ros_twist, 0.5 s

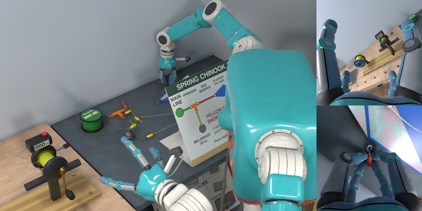R 323 -706 15, 0 5 -100, 64 77 4, 14, tips 0 -14 123, 14 0 124, 0 14 124, -14 0 123. L 394 322 431, 66 -75 -7, -74 -67 5, 126, tips 0 73 123, 73 0 123, 0 -73 123, -73 0 123. Base. Camera 278 1261 1258, 4 -82 -57, -100 -3 -3

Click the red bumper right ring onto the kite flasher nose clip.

right_twist: {linear: {x: 0.000, y: 0.000, z: 0.000}, angular: {x: 0.00, y: 0.00, z: 0.00}}
right_gripper: {position: 0.000}
right_thumb: {thumb_x: 0.000, thumb_y: 0.010, thumb_z: -0.005}
right_index: {index_x: -0.011, index_y: 0.000, index_z: -0.008}
right_middle: {middle_x: 0.000, middle_y: -0.014, middle_z: -0.008}
right_ring: {ring_x: 0.014, ring_y: 0.000, ring_z: -0.009}
left_twist: {linear: {x: 0.000, y: 0.000, z: 0.000}, angular: {x: 0.00, y: 0.00, z: 0.00}}
left_gripper: {position: 0.126}
left_thumb: {thumb_x: 0.000, thumb_y: 0.000, thumb_z: 0.000}
left_index: {index_x: 0.000, index_y: 0.000, index_z: 0.000}
left_middle: {middle_x: 0.000, middle_y: 0.000, middle_z: 0.000}
left_ring: {ring_x: 0.000, ring_y: 0.000, ring_z: 0.000}
cmd_vel: {linear: {x: 0.000, y: 0.000}, angular: {z: 0.000}}
